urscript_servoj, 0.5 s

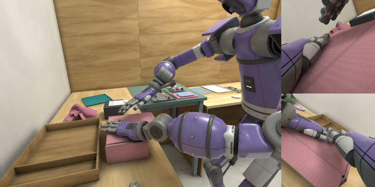R joints 82 46 -78 118 23 -58 69, 512 -57 86, 15 19 -97, 95 26 20, 29, tips 55 104 74, 27 143 97, 4 153 102, -17 145 98. L joints 67 31 -60 83 50 -22 12, 602 19 20, 24 -38 -89, -77 49 -41, 30, tips 55 -104 74, 27 -144 96, 4 -154 102, -18 -145 98. Torso joints 433. Base. Camera 598 545 387, -13 -94 -30, -99 15 -4
servoj([1.4293, 0.7991, -1.3654, 2.0603, 0.4087, -1.0094, 1.2035]) # right
rq_move(178) # right
set_thumb([0.055, 0.104, 0.074]) # right
set_index([0.027, 0.143, 0.097]) # right
set_middle([0.004, 0.153, 0.102]) # right
set_ring([-0.017, 0.145, 0.098]) # right
servoj([1.1667, 0.5420, -1.0520, 1.4427, 0.8726, -0.3914, 0.2056]) # left
rq_move(176) # left
set_thumb([0.055, -0.104, 0.074]) # left
set_index([0.027, -0.144, 0.096]) # left
set_middle([0.004, -0.154, 0.102]) # left
set_ring([-0.018, -0.145, 0.098]) # left
set_torso([0.433])
set_base([0.000, 0.000, 0.0000])

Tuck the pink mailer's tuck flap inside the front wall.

servoj([1.5438, 0.6615, -1.4028, 2.1644, 0.5654, -1.4487, 1.2529]) # right
rq_move(176) # right
set_thumb([0.056, 0.104, 0.074]) # right
set_ring([-0.018, 0.145, 0.097]) # right
servoj([1.1641, 0.5409, -1.0505, 1.4424, 0.8701, -0.3884, 0.2069]) # left
set_middle([0.004, -0.153, 0.102]) # left
set_ring([-0.018, -0.144, 0.098]) # left
